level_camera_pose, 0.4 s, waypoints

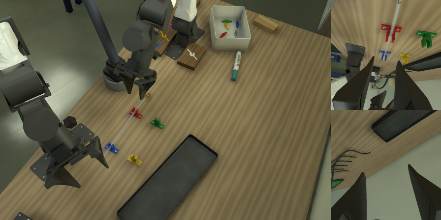R -153 666 248, 54 66 -52, 81 -25 52, 75. L -68 737 531, -31 77 -56, 86 -2 -50, 40. Camera 827, 2 84 54, 100 -3 0
R462667312554566448581475552075 L483684383469577444586498450040

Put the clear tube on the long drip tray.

L476700368469577444588500452040
